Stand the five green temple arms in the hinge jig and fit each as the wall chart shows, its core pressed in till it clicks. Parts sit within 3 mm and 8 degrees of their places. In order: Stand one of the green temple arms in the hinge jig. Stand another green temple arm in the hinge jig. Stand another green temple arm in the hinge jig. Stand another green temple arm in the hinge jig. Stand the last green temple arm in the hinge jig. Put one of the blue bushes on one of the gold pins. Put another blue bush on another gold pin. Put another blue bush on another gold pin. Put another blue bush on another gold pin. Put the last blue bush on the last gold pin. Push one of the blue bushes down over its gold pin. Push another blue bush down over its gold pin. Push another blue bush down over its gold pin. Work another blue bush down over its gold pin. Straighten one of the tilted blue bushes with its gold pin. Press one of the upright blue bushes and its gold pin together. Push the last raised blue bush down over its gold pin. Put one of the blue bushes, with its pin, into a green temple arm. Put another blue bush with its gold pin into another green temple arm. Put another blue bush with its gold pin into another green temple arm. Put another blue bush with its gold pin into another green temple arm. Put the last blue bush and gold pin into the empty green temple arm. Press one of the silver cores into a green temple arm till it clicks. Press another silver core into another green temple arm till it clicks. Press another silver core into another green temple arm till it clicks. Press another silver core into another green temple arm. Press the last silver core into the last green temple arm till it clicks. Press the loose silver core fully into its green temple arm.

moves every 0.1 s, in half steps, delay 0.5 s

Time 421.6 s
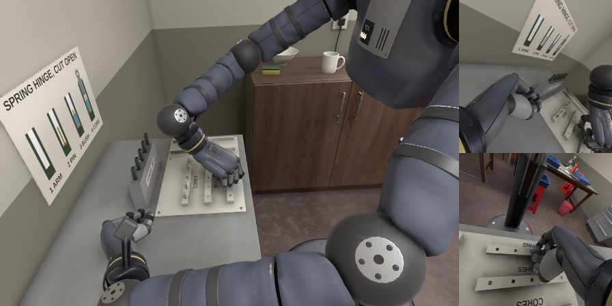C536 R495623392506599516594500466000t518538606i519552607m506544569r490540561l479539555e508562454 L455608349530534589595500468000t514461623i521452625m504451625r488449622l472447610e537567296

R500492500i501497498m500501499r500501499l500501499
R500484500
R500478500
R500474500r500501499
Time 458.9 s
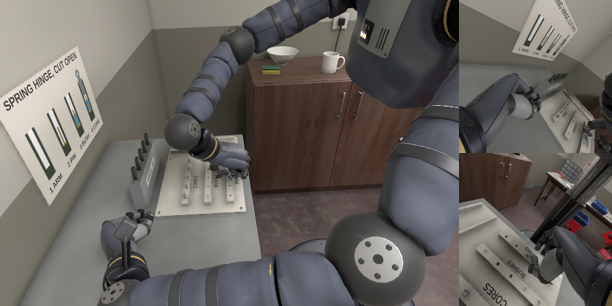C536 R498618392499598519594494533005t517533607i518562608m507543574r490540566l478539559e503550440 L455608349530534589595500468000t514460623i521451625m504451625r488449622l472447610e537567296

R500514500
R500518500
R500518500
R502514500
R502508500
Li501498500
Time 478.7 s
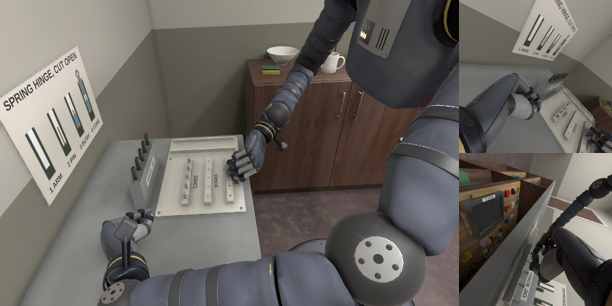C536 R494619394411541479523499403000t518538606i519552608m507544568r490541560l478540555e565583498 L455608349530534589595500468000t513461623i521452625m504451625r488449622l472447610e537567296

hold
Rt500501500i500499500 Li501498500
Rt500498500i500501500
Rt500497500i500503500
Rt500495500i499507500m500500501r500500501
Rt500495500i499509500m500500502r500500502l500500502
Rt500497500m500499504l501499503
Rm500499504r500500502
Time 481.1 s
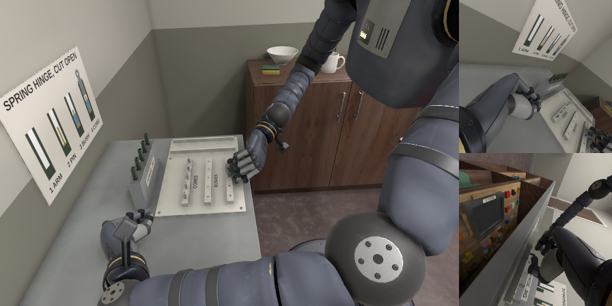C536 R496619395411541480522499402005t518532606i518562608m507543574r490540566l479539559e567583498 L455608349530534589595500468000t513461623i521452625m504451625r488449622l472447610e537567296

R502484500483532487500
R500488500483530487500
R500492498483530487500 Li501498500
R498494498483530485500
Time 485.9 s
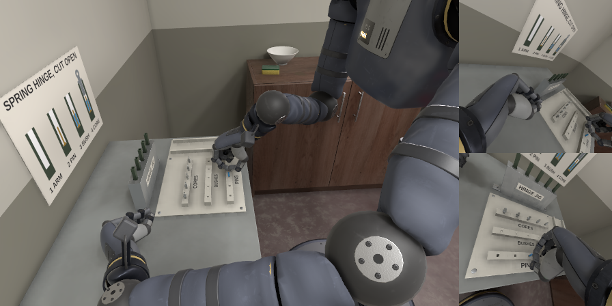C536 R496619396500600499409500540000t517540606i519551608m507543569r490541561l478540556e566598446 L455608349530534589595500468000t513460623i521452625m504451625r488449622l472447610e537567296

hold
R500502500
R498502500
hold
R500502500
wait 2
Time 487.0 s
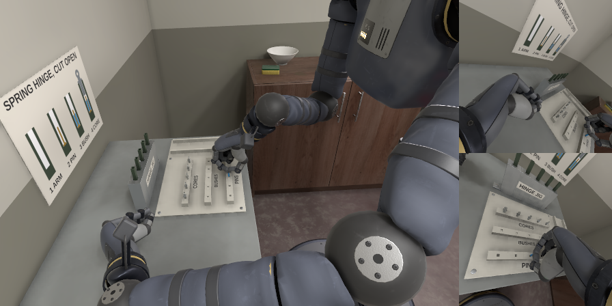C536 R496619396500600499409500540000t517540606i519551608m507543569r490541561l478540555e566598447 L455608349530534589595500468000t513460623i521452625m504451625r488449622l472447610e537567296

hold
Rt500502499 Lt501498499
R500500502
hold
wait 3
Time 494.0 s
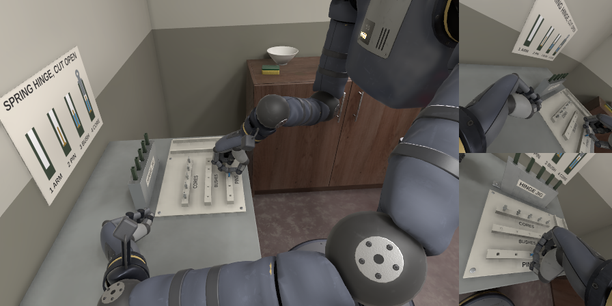C536 R496621397500600499409500541000t517539604i519552607m506543568r490541561l478540555e567598447 L455608349530534589595500468000t513460624i521451625m504451625r488449622l472447610e537567296

Lt501498499
Rt500500501
hold
Li501498500
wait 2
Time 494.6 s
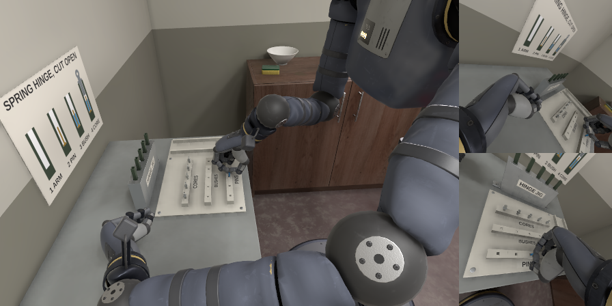C536 R496620397500600499409500540000t517539604i519552607m506543568r490541561l478540555e567598447 L455608349530534589595500468000t513460624i521451625m504451625r488449622l472447610e537567296

hold
R498500500
hold
R498500502i500499500
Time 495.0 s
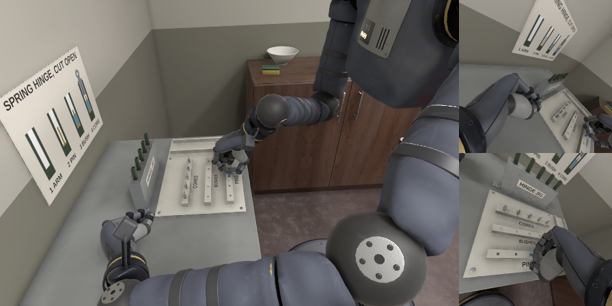C536 R496620397500600499409500540000t517539605i519552607m506543568r490541561l478540555e567598447 L455608349530534589595500468000t513461623i522452625m504451625r488449622l472447610e537567296

R498498502 Li500498500
R500496500t500501500
R500496500
R500496500i500498499
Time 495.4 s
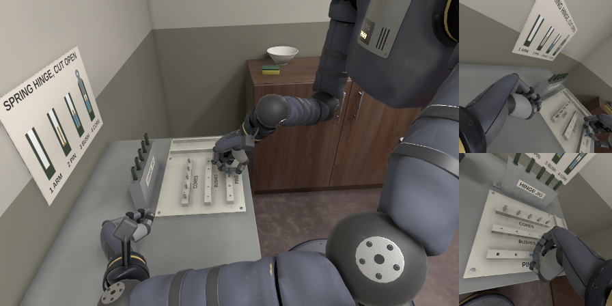C536 R496620397500600499409500540000t517539605i519552607m506543568r490541561l478540555e567598447 L455608349530534589595500468000t513460623i522452625m504451625r488449622l472447610e537567296

R500496500
hold
hold
hold
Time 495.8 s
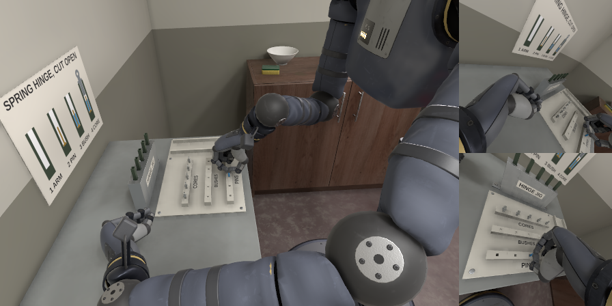C536 R496620397500600499409500540000t517539605i519552607m506543568r490541561l478540555e567598447 L455608349530534589595500468000t513461623i521452625m504451625r488449622l472447610e537567296

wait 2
R500498500i500499500l501500500
R500496500t500499500i500502500m500500502r500500502l501500501
R502494498t500497501i499506500m500501503l501499503
R504494496t500503501i500499500m500500506r500499505l500499504
R504494494m500500504l500499503
R502494494t500505500
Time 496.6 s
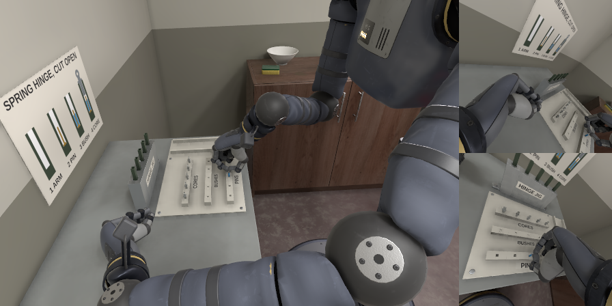C536 R496619397500600499409500540000t517539605i519551607m506543568r490541561l478540555e567598446 L455608349530534589595500468000t513461623i521452625m504451625r488449622l472447610e537567296

Rt500501499i500499499
Rt501502498i501497498m500500498r500501498l501501498
Rm500500497r500500497l501500497
R500502502m500500497r500500497l501500497
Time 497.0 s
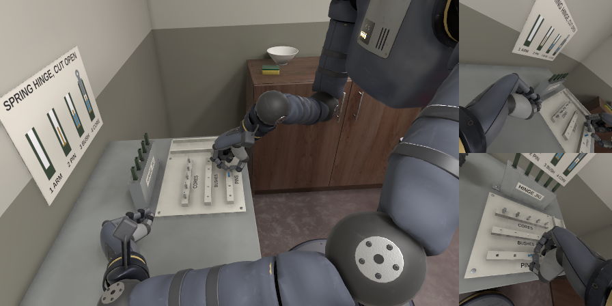C536 R496618396500600499409500540000t517539606i519554608m506543573r490540565l478539559e567598446 L455608349530534589595500468000t513461623i521452625m504451625r488449622l472447610e537567296

R502504502i500498499m500500497r500501497l500500498
R502504500r500501498
Rl500501499
R500502500m500500499
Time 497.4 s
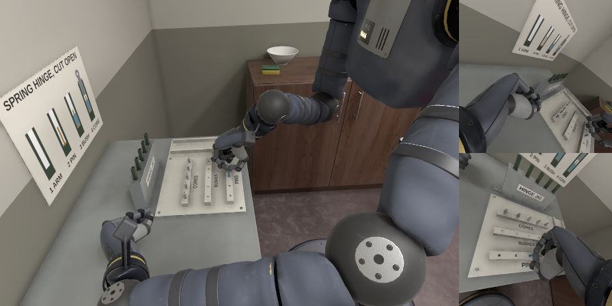C536 R496617395500600499409500540000t518541606i520552607m506543572r490540564l479539558e566598445 L455608349530534589595500468000t513461623i521452625m504451625r488449622l472447610e537567296

hold
hold
hold
Ri500499499
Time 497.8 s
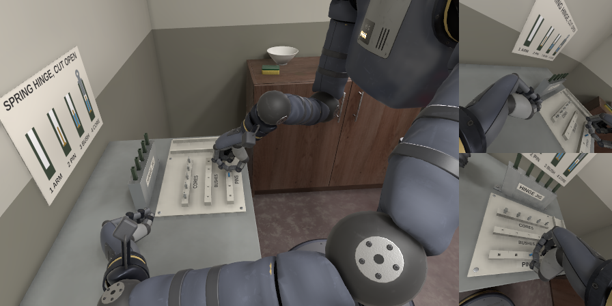C536 R496618396500600499409500540000t518540606i519552607m506543569r490541561l478540556e567598445 L455608349530534589595500468000t513461623i521452625m504451625r488449622l472447610e537567296

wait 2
R500502502
R498504504
R498504504
R500504502
Li500498500
hold
R500500500
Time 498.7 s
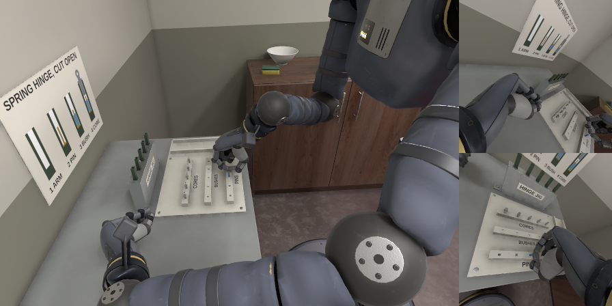C536 R496619396500600499409500540000t518541606i519552607m506543568r490541561l478540555e567598446 L455608349530534589595500468000t513461623i521452625m504451625r488449622l472447610e537567296

hold
hold
hold
hold
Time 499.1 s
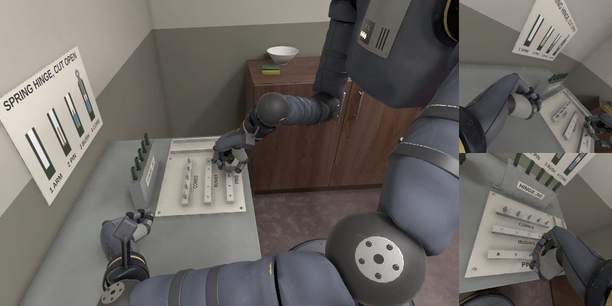C536 R496619396500600499409500540000t518541606i519552607m506543568r490541561l478540555e567598446 L455608349530534589595500468000t513461623i521452625m504451625r488449622l472447610e537567296

hold
R502500502
R502502502t500501499
hold
R500502500
R500502500
R500504500
R500504500
R500504500
R502506500i500499500
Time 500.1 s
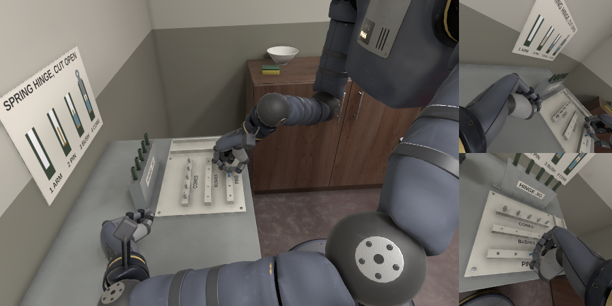C536 R496620396500600499409500540000t518540605i519552607m506543568r490541561l478540555e567598446 L455608349530534589595500468000t513461623i521452625m504451625r488449622l472447610e537567296

R502508502t500502500
R502508502
hold
Ri500498500
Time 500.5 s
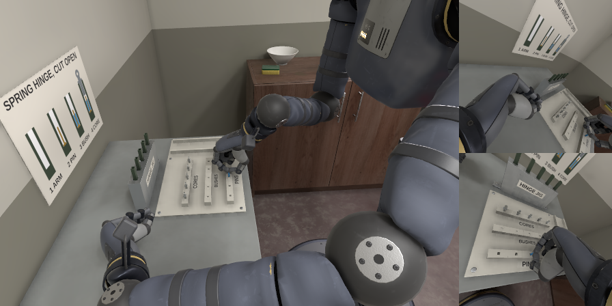C536 R496620396500600499409500540000t518540605i519552607m506543568r490541561l478540555e568598446 L455608349530534589595500468000t513461623i521452625m504451625r488449622l472447610e537567296

hold
hold
hold
R500512500
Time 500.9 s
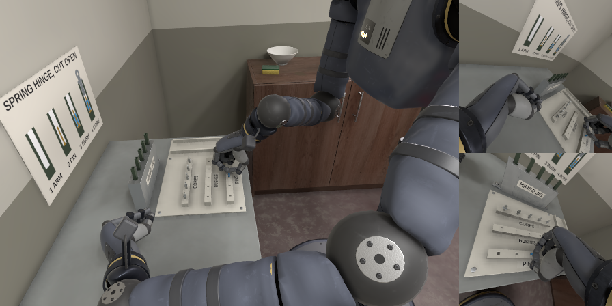C536 R496620396499600499409500541000t517541605i519552606m506543568r490541561l478540555e568598447 L455608349530534589595500468000t513461623i521452625m504451625r488449622l472447610e537567296

R500516500
R502518502
R502520502
R502524502
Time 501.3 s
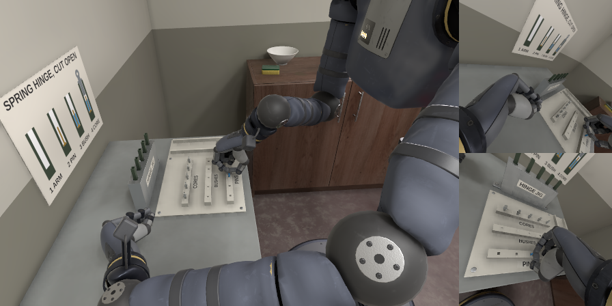C536 R496620396499600499409500541000t517541605i519552606m506543568r490541561l478540555e568598447 L455608349530534589595500468000t513461623i521452625m504451625r488449622l472447610e537567296

R502526502
hold
R502526502
hold
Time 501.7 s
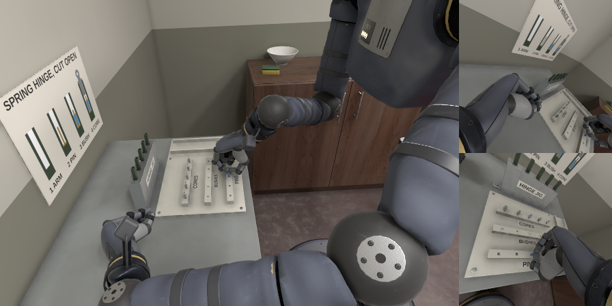C536 R496620396499600499409499541000t517541604i519552606m506543568r490541561l478540555e568598447 L455608349530534589595500468000t513461623i521452625m504451625r488449622l472447610e537567296

hold
R504528504
hold
R504530504 Li501498500
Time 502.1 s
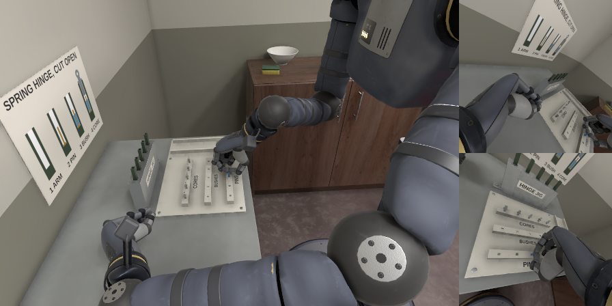C536 R496621396498600498409499541000t517540604i519552605m506543568r490541561l478540555e568598447 L455608349530534589595500468000t513461623i521452625m504451625r488449622l472447610e537567296

hold
R504530506
Li500497500
hold
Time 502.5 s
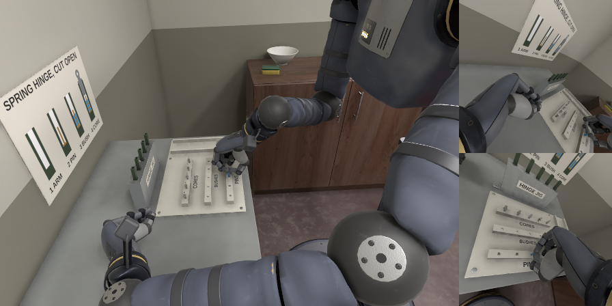C536 R496621396498600498409499541000t517540604i520552605m506543568r490541561l478540555e568598447 L455608349530534589595500468000t513461623i521452625m504451625r488449622l472447610e537567296

hold
R504526504
R502520504
R502516502
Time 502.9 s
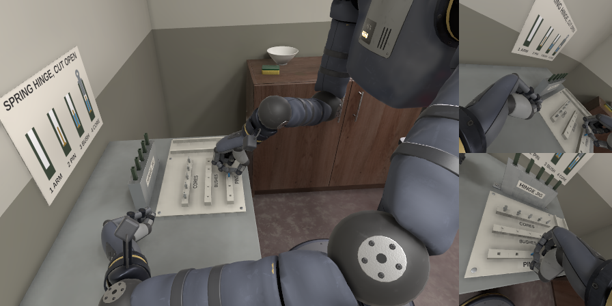C536 R496621396498600498409499540000t517540603i520552605m506543568r490541561l478540555e568598447 L455608349530534589595500468000t513461623i522452625m504451625r488449622l472447610e537567296

R502512502
R502510502
R502508502 Li500498500
R500504502
R500500500
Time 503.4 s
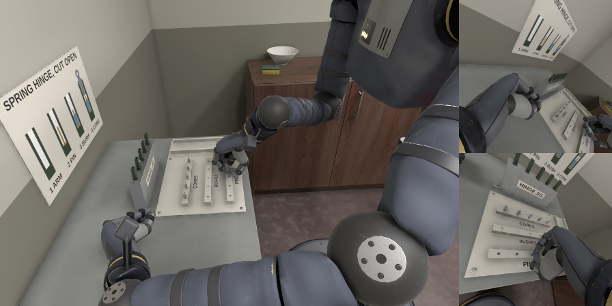C536 R496621396499600498409499541000t517540604i520552605m506543568r490541561l478540555e568598447 L455608349530534589595500468000t513461623i521452625m504451625r488449622l472447610e537567296

R500498500
R500498500
R500494500
R500494500
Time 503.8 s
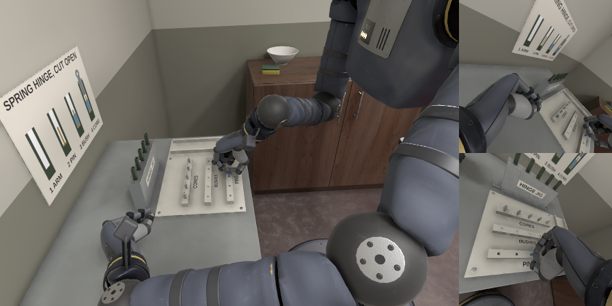C536 R496620396499600499409500541000t517540605i519552606m506543568r490541561l478540555e568598446 L455608349530534589595500468000t513461623i521452625m504451625r488449622l472447610e537567296

R500494500
R500496500
hold
hold
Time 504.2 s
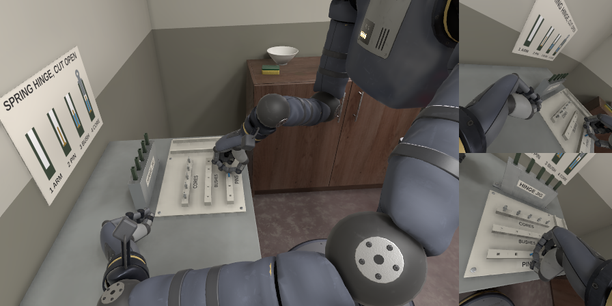C536 R496620396500600499409500540000t517540606i519552607m506543568r490541561l478540555e568598446 L455608349530534589595500468000t513461623i521452625m504451625r488449622l472447610e537567296

hold
hold
hold
hold
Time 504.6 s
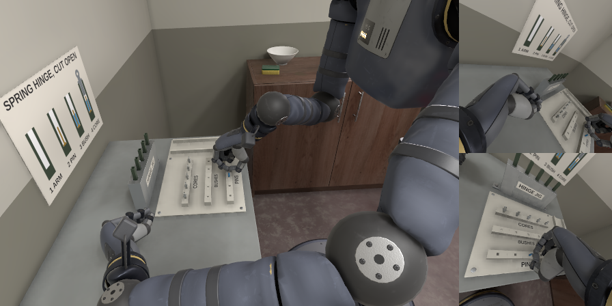C536 R496619396500600499409500541000t517540606i519552607m506543568r490541561l478540555e568598446 L455608349530534589595500468000t513461623i521452625m504451625r488449622l472447610e537567296

hold
hold
hold
R500502500
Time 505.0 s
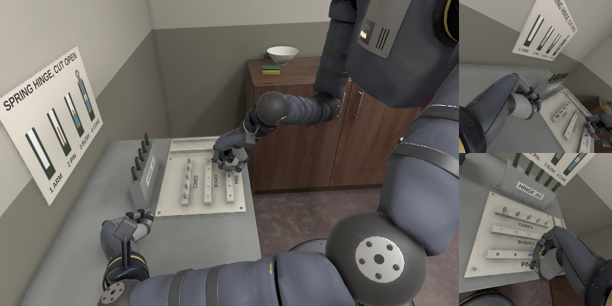C536 R496619396500600499409500540000t517540606i519552607m506543568r490541561l478540555e568598446 L455608349530534589595500468000t513461623i521452625m504451625r488449622l472447610e537567296

hold
R500504500
hold
R502504500
hold
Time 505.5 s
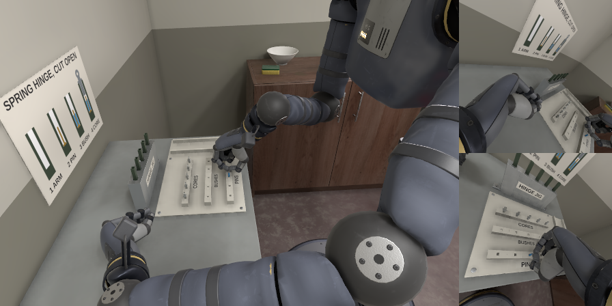C536 R496619396500600499409500540000t517540606i519552607m506543568r490541561l478540555e568598446 L455608349530534589595500468000t513461623i521452625m504451625r488449622l472447610e537567296

R500504500
hold
R500504502
R500504502
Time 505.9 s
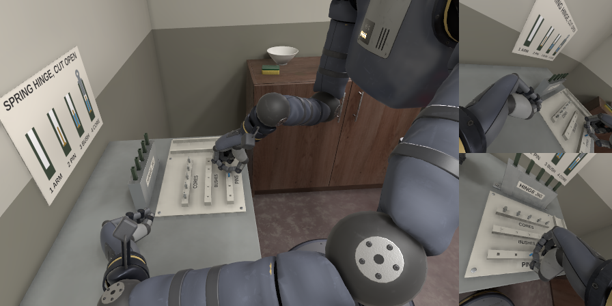C536 R496620396500600499409500540000t517540606i519552607m506543568r490541561l478540555e568598446 L455608349530534589595500468000t513461623i521452625m504451625r488449622l472447610e537567296

R500506500
hold
R498506500
hold
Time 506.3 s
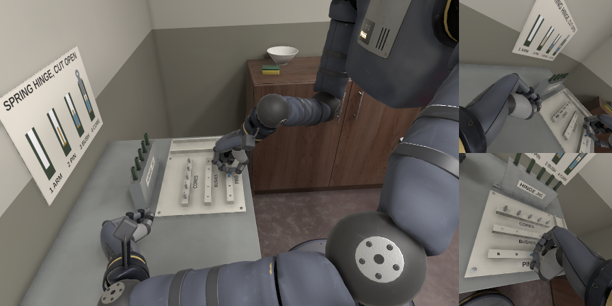C536 R496620396500600499409500540000t517540606i519552607m506543568r490541561l478540555e568598446 L455608349530534589595500468000t513461623i521452625m504451625r488449622l472447610e537567296

Li501497500
hold
hold
hold
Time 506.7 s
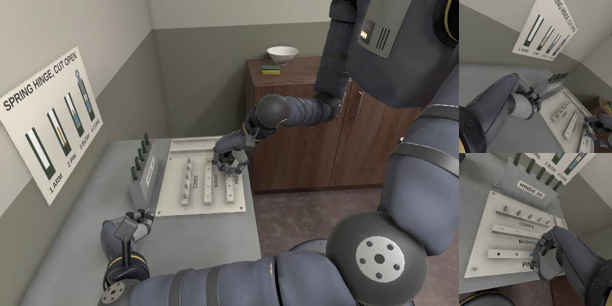C536 R496620396500600499409500540000t517541605i519552607m506543568r490541561l478540555e568598446 L455608349530534589595500468000t513461623i521452625m504451625r488449622l472447610e537567296

hold
hold
R502506502
Li500498500
hold
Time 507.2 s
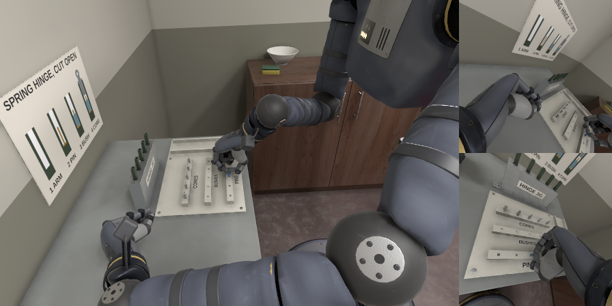C536 R496620396500600499409500540000t517541605i519552607m506543568r490541561l478540555e568598446 L455608349530534589595500468000t513460623i522452625m504451625r488449622l472447610e537567296

hold
hold
hold
hold
hold
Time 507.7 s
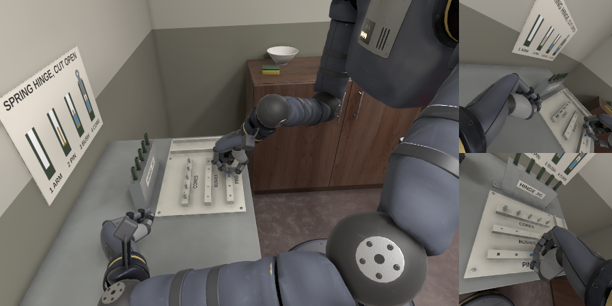C536 R496620396500600499409500540000t517541605i519552607m506543568r490541561l478540555e568598446 L455608349530534589595500468000t513461623i521452625m504451625r488449622l472447610e537567296

R502506500
hold
hold
R502506500
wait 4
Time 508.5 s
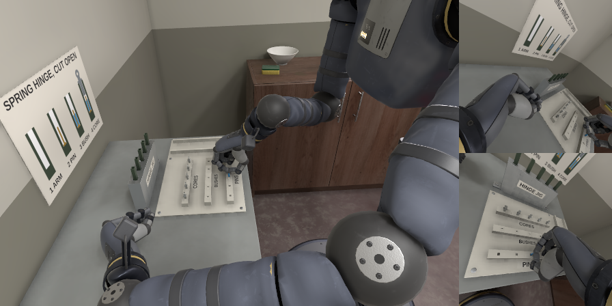C536 R496620396499600499409500540000t517541605i519552607m506543568r490541561l478540555e568598446 L455608349530534589595500468000t513461623i521452625m504451625r488449622l472447610e537567296

hold
R502510500
R502514502
R504516502
R504520502
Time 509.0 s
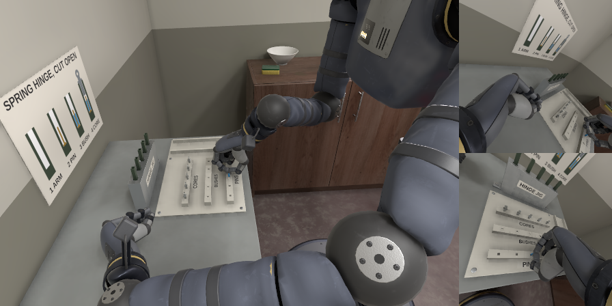C536 R496620396499600499409500541000t517541605i519552607m506543568r490541561l478540555e568598446 L455608349530534589595500468000t513461623i521452625m504451625r488449622l472447610e537567296

R502522502 L498500500
R504524502i500498501
R504526502
hold
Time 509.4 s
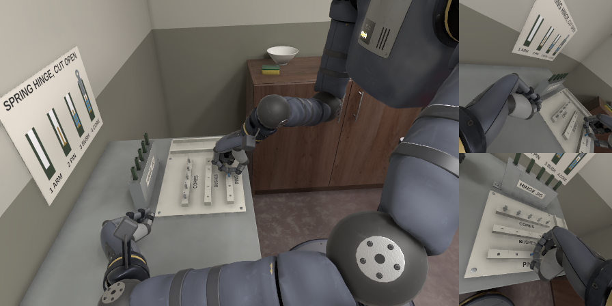C536 R496620396499600499409500541000t517541605i519552606m506543568r490541561l478540555e568598446 L455608349530534589595500468000t513461623i521452625m504451625r488449622l472447610e537567296

R504526502
hold
hold
R504530502
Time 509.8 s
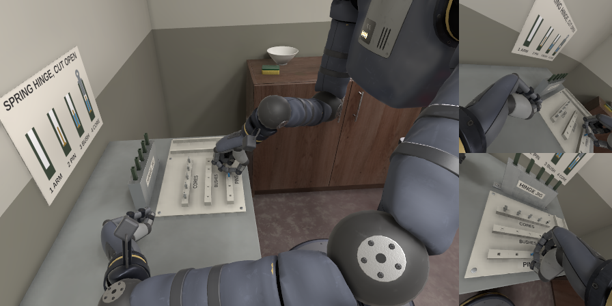C536 R496621396498600498409499541000t517541604i519552605m506543568r490541561l478540555e569598446 L455608349530534589595500468000t513461623i521452625m504451625r488449622l472447610e537567296

R504532502
R504534504
R504536504
R504538504
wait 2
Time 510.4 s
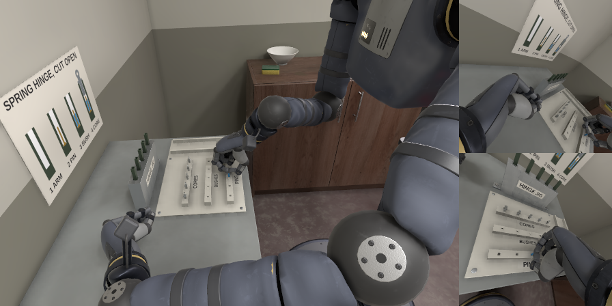C536 R496621396498600498409499541000t517540604i519552605m506543568r490541561l478540555e569598447 L455607349530534589595500468000t513461623i521452625m504451625r488449622l472447610e537567296

R506540504
R506542504
R506546504
hold
R506548506
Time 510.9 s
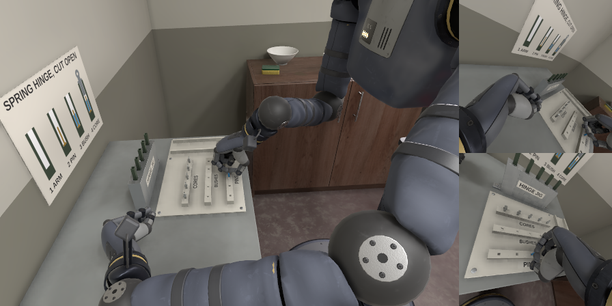C536 R496621396497600498409499541000t517540603i520552604m506543568r490541561l478540555e569598447 L455607349530534589595500468000t513461623i521452625m504451625r488449622l472447610e537567296

hold
R506542504
Li500498500
hold
hold
